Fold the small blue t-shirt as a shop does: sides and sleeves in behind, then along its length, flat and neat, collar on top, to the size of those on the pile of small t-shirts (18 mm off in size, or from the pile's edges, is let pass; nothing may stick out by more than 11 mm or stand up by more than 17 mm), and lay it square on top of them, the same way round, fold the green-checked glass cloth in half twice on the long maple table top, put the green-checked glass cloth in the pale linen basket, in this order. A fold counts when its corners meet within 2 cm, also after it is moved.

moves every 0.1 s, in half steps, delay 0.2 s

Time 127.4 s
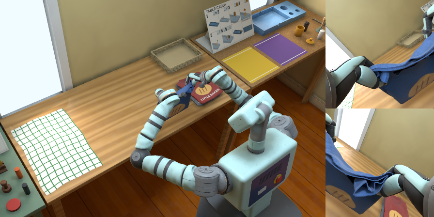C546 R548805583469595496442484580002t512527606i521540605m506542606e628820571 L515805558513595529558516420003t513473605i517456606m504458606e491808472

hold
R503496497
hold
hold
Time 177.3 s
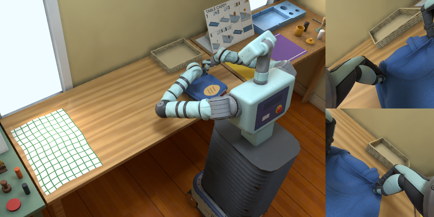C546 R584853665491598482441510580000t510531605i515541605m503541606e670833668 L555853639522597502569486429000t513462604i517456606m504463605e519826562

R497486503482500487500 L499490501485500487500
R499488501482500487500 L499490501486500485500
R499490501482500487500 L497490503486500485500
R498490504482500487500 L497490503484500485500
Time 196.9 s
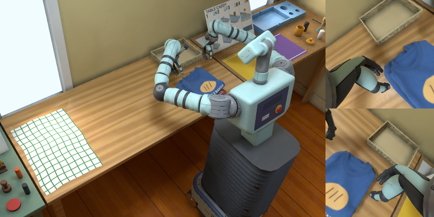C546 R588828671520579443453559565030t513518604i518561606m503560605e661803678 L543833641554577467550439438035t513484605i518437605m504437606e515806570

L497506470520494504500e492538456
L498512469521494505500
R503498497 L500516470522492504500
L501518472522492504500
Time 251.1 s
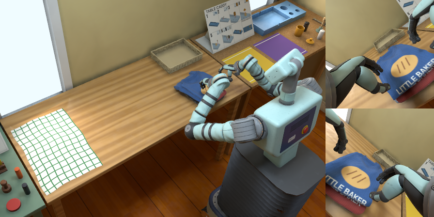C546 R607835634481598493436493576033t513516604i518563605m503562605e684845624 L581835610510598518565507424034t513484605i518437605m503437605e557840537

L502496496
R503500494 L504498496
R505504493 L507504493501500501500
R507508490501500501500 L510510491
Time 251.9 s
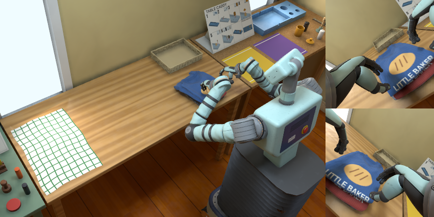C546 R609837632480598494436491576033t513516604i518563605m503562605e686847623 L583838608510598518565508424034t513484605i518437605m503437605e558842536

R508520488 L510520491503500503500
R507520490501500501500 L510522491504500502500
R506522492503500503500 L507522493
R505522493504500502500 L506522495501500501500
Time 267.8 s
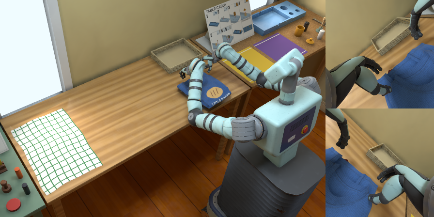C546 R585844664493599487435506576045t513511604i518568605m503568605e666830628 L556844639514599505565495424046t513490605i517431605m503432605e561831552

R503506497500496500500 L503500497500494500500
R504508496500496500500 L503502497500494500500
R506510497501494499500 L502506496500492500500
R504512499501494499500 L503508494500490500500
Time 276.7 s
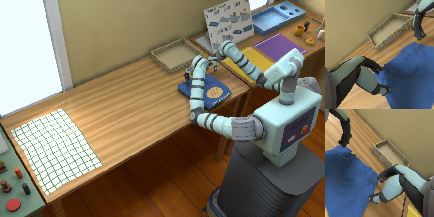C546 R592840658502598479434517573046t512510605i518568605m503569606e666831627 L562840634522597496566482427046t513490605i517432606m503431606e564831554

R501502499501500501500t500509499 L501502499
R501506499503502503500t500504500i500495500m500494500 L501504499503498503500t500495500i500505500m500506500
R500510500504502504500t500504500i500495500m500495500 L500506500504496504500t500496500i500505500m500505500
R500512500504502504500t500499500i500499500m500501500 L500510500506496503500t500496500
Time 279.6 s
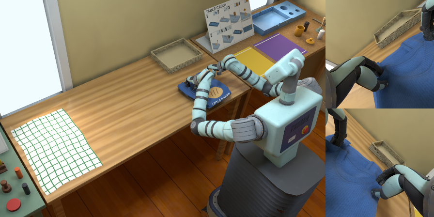C546 R592855658489599497437496578016t513525605i518555605m503554605e676844623 L563855634506599511574504433017t513476604i517445605m504447605e565842545

R502500496t499505500i500495500m500495500 L504500496t500497500i500504500m500505500
R503500497t499506500i500495500m500495500 L503500497t500497500i500505500m500506499
R503500497t500507500i500494500m500494500 Li500505500m500506500
Rt500508499i500493499m500493499 Lt500497501i500506500m500506500
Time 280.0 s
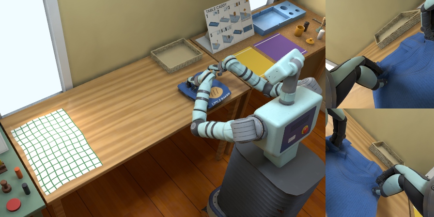C546 R593854657488599497437495578007t513530605i518550606m503549606e677844623 L564855633504599513574505433008t513471604i517449605m504452606e565843544

Rt500509499i500492499m500493499 Lt500496501i500507500m500506500
Rt500506499i499492498m500493499 Lt500495500i500508499m500506499
Rt500508497i499494498m500497498 Lt500492499i500509497
Rt501516495i498489496m501494497 Lt500493498i500506498
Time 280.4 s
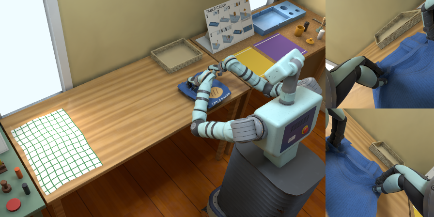C546 R593854657488599497437495578000t513533606i519547607m503544606e677844623 L564854633504599513574505433003t513471605i518452607m503457607e566843544

Rt501522493i498486495m501492496 Lt501488496i499508497m501506497
Ri498485495 Lt501482494i498511496m501508496
Lt501481493i498512495m501509495
hold
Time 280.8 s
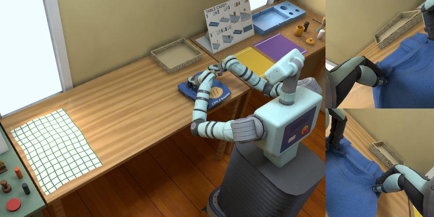C546 R593854657488599497437495578000t513533606i518546607m503543606e677844623 L564854633504599513574505433000t513470606i518456606m503458607e566843544

hold
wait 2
R501496499 L501498499
R501492499 L501492499
R500486500 L500484500
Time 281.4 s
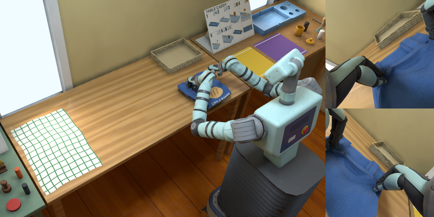C546 R593854657488599497437495578000t511533606i515546606m502542606e677844623 L564854633504599513574505433000t512470605i516456606m503459607e566843544

R500480500 L499480499
R499478499 L499480499499500499500
R499480499499500499500 L500480500
R499484501494500497500 L499482501496502496500
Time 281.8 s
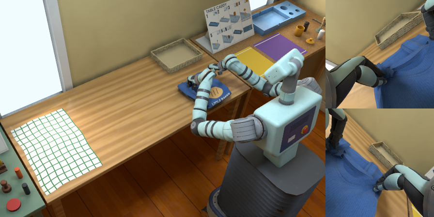C546 R593852657488599497437495578000t511533606i515546606m502542606e676844623 L563852633505599512574505433000t512470605i516456606m503459607e566842545

R497486503493498495500 L496486504496502493500
R496486504493498495500 L494488503496502493500
R494488505493500495500t503522492 L494488503495502494500
R493490504493500495500 L493490504495502494500e492480512
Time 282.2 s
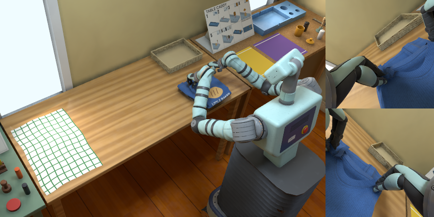C546 R592849658490599494437499577000t511533606i515546606m502542606e674841624 L563849634508599510574501432000t512470605i516456606m503459607e566840548

R493492504493498495500 L493490504496502493500e491480511
R493492504493498495500 L493492504496502493500
R494494505495500494500 L491494505495502494500
R496494504496500496500 L493496504
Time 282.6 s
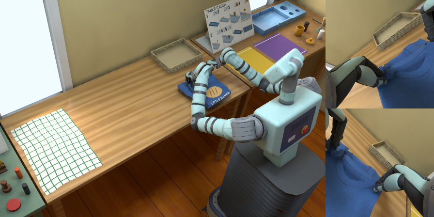C546 R590847659494599488436505577000t511533606i515546606m502542606e670837625 L561847635514599506572494431000t512470605i516456606m503459607e565837550

R496496501 L497496503499500499500
hold
R501496499
hold
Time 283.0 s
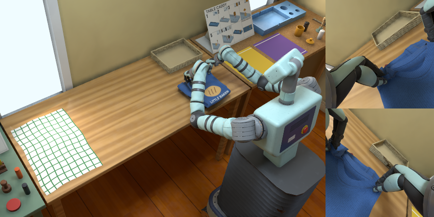C546 R589847660497599484436510576000t511533606i515546606m502542606e667834626 L560847636517599503572490431000t512470605i516456606m503459607e565834552

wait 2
R500496500499500499500 L499496499499500499500
R499496501497500497500 L497496500497500497500
R496496501494500497500 L497496500496502496500
R496494504494500497500 L497494503496502496500
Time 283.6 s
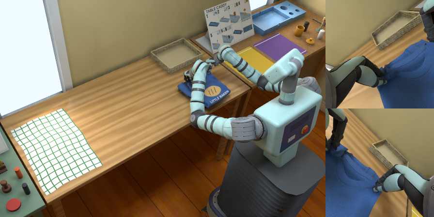C546 R589847660498599484436511576000t511533606i515546606m502542606e667834626 L560847636517598502572489431000t512470605i516456606m503459607e565834552

R496492504496500496500 L496492504496502496500
R496494504496500496500 L496494504496502496500
R496494504495500494500 L494494503495502494500
R496494504495500494500 L494492503495502494500
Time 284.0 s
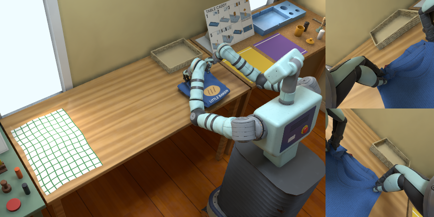C546 R588846662500598480436515576000t511533606i515546606m502542606e665831627 L559846637521598499570484430000t512470605i516456606m503459607e564832554

R493494504494500497500t503522493 L496494504496502496500
R494494503494500497500 L497494503496502496500
R497494503497500497500 L499494501496502496500
R499494501497500497500 L499496501
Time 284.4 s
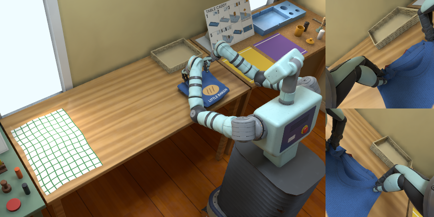C546 R586846663504597476437521575000t511533606i515546606m502542606e661827627 L557846639525597495568479430000t512470606i516456606m503459607e564829556

hold
hold
L502496496
hold
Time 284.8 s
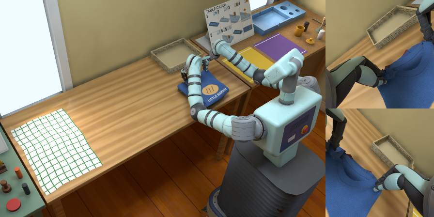C546 R585845664506596473438524574000t511533606i515546606m502542606e660824627 L557846639527596492567476430000t512470606i516456606m503459607e564827557

hold
hold
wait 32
R500498500 L500496500499500499500
R499498501499500499500 L499496501
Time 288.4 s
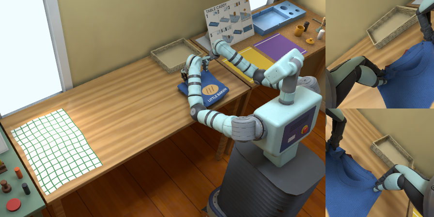C546 R585845664506596474438524574000t511533606i515546606m502542606e660824627 L557846639526596493567476430000t512470606i516456606m503459607e564827557

R496498504497500497500 L497498503497500497500
R496498504497500497500 L494500503497500497500
R496500504497500497500 L493500504497500497500
R494502505496500496500 L494500505496500496500
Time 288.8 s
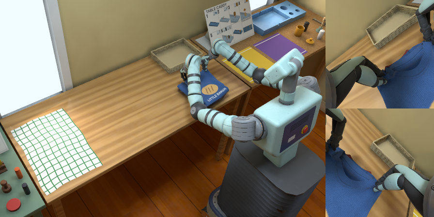C546 R584846665507596472438526574000t511533606i515546606m502542606e658823628 L556846640528595491567473431000t512470606i516456606m503459607e565825558

R496502504 L496502504496500496500
R497502503497500497500 L496504501497500497500
R499504501 L499504501
R499506501 L499506501
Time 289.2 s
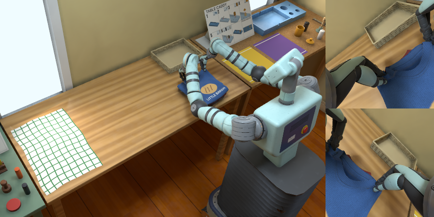C546 R583847666510595470439530573000t511533606i515546606m502542606e656819628 L554847641531594488566469431000t512470606i516456606m503459607e565822560

R501510501 L499508499
R500510500 L500510500
R501512499 L500512500
R501510499 L500510497
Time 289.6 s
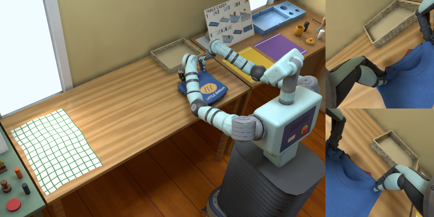C546 R582849667511594469439531573000t511533606i515546606m502542606e655818627 L554849642531594488566469431000t512470606i516456606m503459607e565822560

R503508497 L500508497
R503504497 L501504499
L503500497
hold
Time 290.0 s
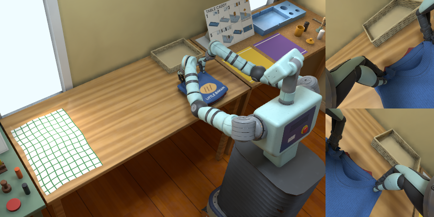C546 R582852667511594469439531573000t511533606i515546606m502542606e655818627 L554852642531594488566469431000t512470606i516456606m503459607e565823560

R502496496
hold
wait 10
R501498499503500503500t503518494i502488495m501496497 L501498499503500503500t502485495i501509497m500505497
R499498501505500506500t502505498i502498499m501505499 L500500503505500506500t501496497i501499499m500494499
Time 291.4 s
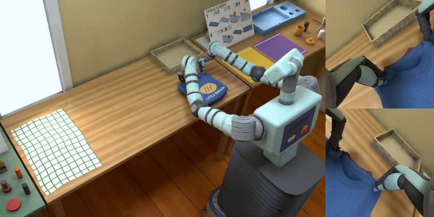C546 R582852667511594469439531573000t511533606i515546606m502542606e655818627 L554852642531594488566469431000t512470606i516456606m503459607e565823560

R497498503507500507500t501491499i502509499m501514499 L499500501507500507500t500507499i501488501m500489499
R497498503510500507500t500485499i501509499m501512500 L499496501508500509500t500511499i500485500m501486499
R500498503511500509500t500485498i501513498m501514499 L499494501509500510500t500512500i500485499m501487499
R499496501511500509500t500491499i501508500m500507500 L499496501511500509500t500507500i500493499m500491500
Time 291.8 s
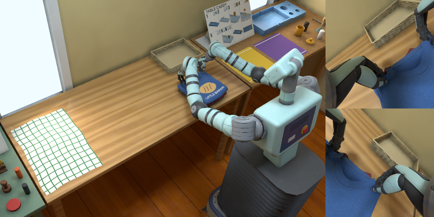C546 R581853668507596473438525574007t513531605i517550606m503550605e656820627 L553853643527596492567475430008t513472604i518451606m503452606e565825559

R499494501511500509500t500497499i500504500 L497496500511500509500t500502500
R499490501509500510500 L499492501509500510500i500501500m500499500
R500488500508500509500t500501500 L499488501508500509500i500501500
R501486499507500507500m500499500 L499486501507500507500
